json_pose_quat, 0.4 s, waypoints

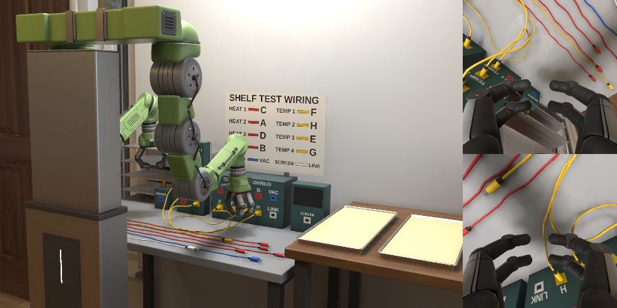R 480 -198 864, 7 -4 -100, 54 84 0, 25, tips 19 -20 131, 18 20 131, -18 21 130, -18 -20 131. L 473 185 1002, 13 0 -99, -63 77 -8, 26, tips 18 21 130, 18 -21 131, -18 -21 130, -18 21 131. Base. Camera -1123 -1036 1351, 87 47 -14, 48 -88 1
{"right": {"position": [0.480, -0.198, 0.864], "rotation": [0.038, 0.281, 0.959, -0.012], "gripper": 0.025, "thumb": [0.019, -0.020, 0.131], "index": [0.018, 0.020, 0.131], "middle": [-0.018, 0.021, 0.130], "ring": [-0.018, -0.020, 0.131]}, "left": {"position": [0.473, 0.185, 1.002], "rotation": [0.062, -0.337, 0.939, -0.021], "gripper": 0.026, "thumb": [0.018, 0.021, 0.130], "index": [0.018, -0.021, 0.131], "middle": [-0.018, -0.021, 0.130], "ring": [-0.018, 0.021, 0.131]}, "base": [0.000, 0.000, 0.000]}

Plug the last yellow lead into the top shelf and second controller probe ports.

{"right": {"position": [0.441, -0.182, 0.858], "rotation": [0.019, 0.485, 0.874, -0.013], "gripper": 0.026, "thumb": [0.019, -0.021, 0.131], "index": [0.018, 0.021, 0.131], "ring": [-0.018, -0.021, 0.131]}, "left": {"position": [0.427, 0.283, 0.955], "rotation": [0.053, -0.559, 0.827, -0.015], "gripper": 0.027, "index": [0.018, -0.022, 0.131], "middle": [-0.018, -0.021, 0.131]}}
